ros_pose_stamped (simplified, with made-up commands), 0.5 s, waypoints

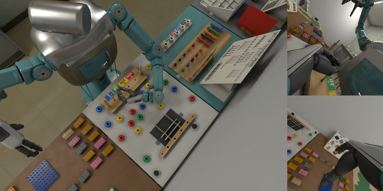R 394 -408 1218, 0 0 -100, 100 0 0, 96, tips 15 -12 123, 21 106 124, 4 106 125. L 375 1 930, -99 -14 -4, -14 99 3, 3, tips 15 -38 124, 22 -56 126, 4 -56 125. Base. Camera 709 -135 1882, -22 21 -95, 68 73 1
right_pose: {position: {x: 0.3936, y: -0.4082, z: 1.2175}, orientation: {x: -0.707, y: -0.707, z: 0.000, w: 0.001}}
right_gripper: {position: 0.0960}
right_thumb: {thumb_x: 0.0150, thumb_y: -0.0120, thumb_z: 0.1231}
right_index: {index_x: 0.0212, index_y: 0.1056, index_z: 0.1243}
right_middle: {middle_x: 0.0040, middle_y: 0.1063, middle_z: 0.1253}
left_pose: {position: {x: 0.3750, y: 0.0007, z: 0.9300}, orientation: {x: 0.062, y: -0.718, z: 0.036, w: 0.692}}
left_gripper: {position: 0.0028}
left_thumb: {thumb_x: 0.0152, thumb_y: -0.0382, thumb_z: 0.1244}
left_index: {index_x: 0.0215, index_y: -0.0559, index_z: 0.1257}
left_middle: {middle_x: 0.0042, middle_y: -0.0563, middle_z: 0.1254}
base: {forward: 0.0000, left: 0.0000, turn_left: 0.000}

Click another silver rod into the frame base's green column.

left_pose: {position: {x: 0.3779, y: 0.0039, z: 0.9298}, orientation: {x: 0.051, y: -0.706, z: 0.048, w: 0.705}}
left_gripper: {position: 0.0000}
left_thumb: {thumb_x: 0.0169, thumb_y: -0.0523, thumb_z: 0.1195}
left_index: {index_x: 0.0204, index_y: -0.0477, index_z: 0.1226}
left_middle: {middle_x: 0.0044, middle_y: -0.0517, middle_z: 0.1234}
